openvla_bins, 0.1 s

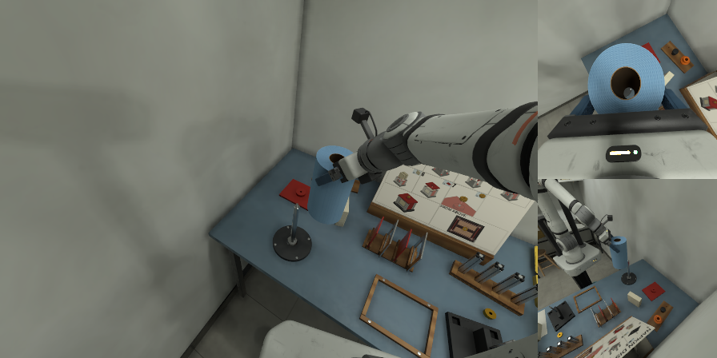R 173 -16 603, -29 23 93, 85 -38 36, 100. Base. Camera 829, 0 -70 -71

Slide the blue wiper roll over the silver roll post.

113 123 131 128 124 123 225 128 128 128
